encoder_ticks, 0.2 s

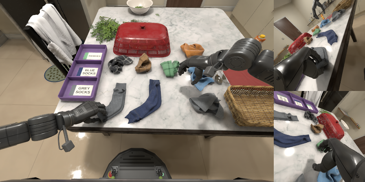R joints 73 67 -71 117 72 -57 16, 463 -231 133, 0 0 -100, 82 57 0, 57, tips 15 11 124, 21 82 125, 4 83 125, -13 83 122, -27 85 109. L joints 37 79 -75 136 14 -22 45, 317 174 21, 19 -21 -96, -66 70 -28, 21, tips 15 -30 123, 21 -66 125, 4 -67 125, -12 -65 122, -27 -67 110. Torso joints 245. Base. Head 0 52. Camera 106 0 561, 55 0 -84, 0 -100 0
2879,2811,1243,3384,2870,1398,2235,57,15,11,124,21,82,125,4,83,125,-13,83,122,-27,85,109,2466,2943,1192,3597,2203,1801,2558,21,15,-30,123,21,-66,125,4,-67,125,-12,-65,122,-27,-67,110,245,0,0,2048,2049,2639

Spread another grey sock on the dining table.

2879,2810,1243,3384,2870,1398,2235,56,15,11,124,21,82,125,4,83,125,-12,83,122,-28,84,109,2444,2938,1208,3591,2164,1814,2587,19,15,-30,125,21,-63,125,4,-65,125,-12,-63,122,-27,-66,110,245,0,0,2048,2047,2638
